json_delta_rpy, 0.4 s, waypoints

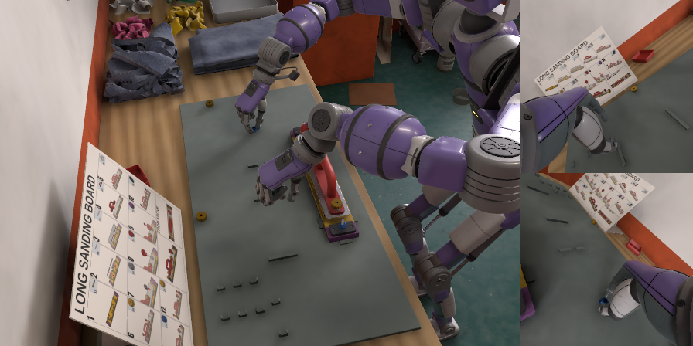R 558 -247 24, 0 0 -100, 87 49 0, 2, tips 15 35 124, 16 60 125, 7 44 65, -10 42 58. L 573 169 160, 1 0 -100, -100 1 -1, 22, tips 15 -21 125, 15 -72 125, 6 -44 74, -10 -40 66. Base. Camera 695 855 915, -9 -71 -70, -98 19 -7

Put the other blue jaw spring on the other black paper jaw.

{"right": {"position": {"x": 0.1, "y": 0.0, "z": 26.6}, "grip": 0.00, "thumb": {"thumb_x": 2.0, "thumb_y": 12.0, "thumb_z": -4.0}, "index": {"index_x": 1.7, "index_y": -11.3, "index_z": -3.7}, "middle": {"middle_x": 0.0, "middle_y": 0.5, "middle_z": -1.7}, "ring": {"ring_x": 0.0, "ring_y": 0.5, "ring_z": -1.1}}, "left": {"thumb": {"thumb_x": 0.1, "thumb_y": 0.5, "thumb_z": -0.1}, "index": {"index_x": -0.1, "index_y": 0.3, "index_z": -0.1}, "middle": {"middle_x": 0.0, "middle_y": -0.1, "middle_z": 0.2}, "ring": {"ring_x": 0.0, "ring_y": 0.0, "ring_z": -0.6}}, "base": {"forward": 0.1, "left": 0.0, "turn_left": 0.0}}
